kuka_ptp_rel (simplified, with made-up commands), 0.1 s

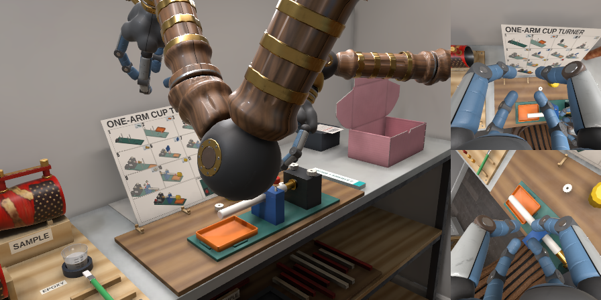R joints 63 38 -110 112 57 -62 147, 508 43 168, 5 63 -78, -9 -77 -63, 25, tips 0 -27 179, 27 0 179, 0 18 171, -27 0 179. L joints 49 22 -51 128 23 -104 153, 678 238 391, 55 -15 -82, 55 -67 50, 53, tips 0 37 179, 36 0 179, 0 -36 179, -37 0 179. Torso joints 564. Base. Camera -145 686 515, 74 -59 -32, -63 -77 -5

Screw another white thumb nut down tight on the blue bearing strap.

R: PTP_REL {A1 -0.22, A2 0.13, A3 0.10, A4 0.00, A5 -0.01, A6 -0.12, A7 -0.10}
R: GRIP(31.9)
R: SET_middle({middle_x 0.0, middle_y 2.0, middle_z 1.7})
L: GRIP(53.6)
